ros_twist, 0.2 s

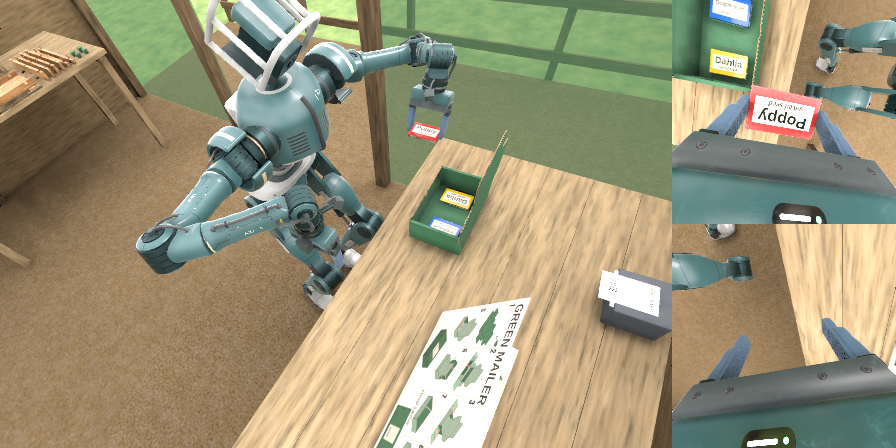R 351 -286 973, 1 1 -100, 100 1 1, 99. L 383 212 994, 1 -33 -94, -100 -4 1, 89. Base. Camera 755 -575 1744, -44 40 -80, 81 57 -16

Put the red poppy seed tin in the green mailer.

right_twist: {linear: {x: 0.000, y: 0.000, z: -0.031}, angular: {x: 0.00, y: 0.00, z: 0.00}}
right_gripper: {position: 0.099}
left_twist: {linear: {x: -0.002, y: 0.001, z: -0.031}, angular: {x: 0.00, y: 0.00, z: 0.00}}
left_gripper: {position: 0.081}
cmd_vel: {linear: {x: 0.000, y: 0.000}, angular: {z: 0.00}}
